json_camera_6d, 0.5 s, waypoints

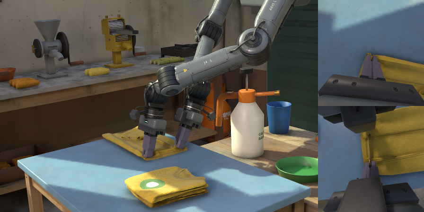R 72 135 1653, -32 95 -3, -57 -17 81, 5. L -38 159 1589, -16 98 9, -56 -17 81, 5. Base. Camera 1337, -6 -97 -24
{"right": {"position": [0.072, 0.135, 1.653], "rotation": [-0.758, -0.279, -0.589, -0.566, -0.167, 0.808], "gripper": 0.005}, "left": {"position": [-0.038, 0.159, 1.589], "rotation": [-0.812, -0.075, -0.579, -0.562, -0.168, 0.810], "gripper": 0.005}, "base": [0.000, 0.000, 0.000]}

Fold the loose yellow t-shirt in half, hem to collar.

{"right": {"position": [0.072, 0.133, 1.656], "rotation": [-0.759, -0.275, -0.590, -0.566, -0.170, 0.807], "gripper": 0.000}, "left": {"position": [-0.036, 0.158, 1.590], "rotation": [-0.812, -0.073, -0.579, -0.563, -0.167, 0.810], "gripper": 0.000}, "base": [0.000, 0.000, 0.000]}
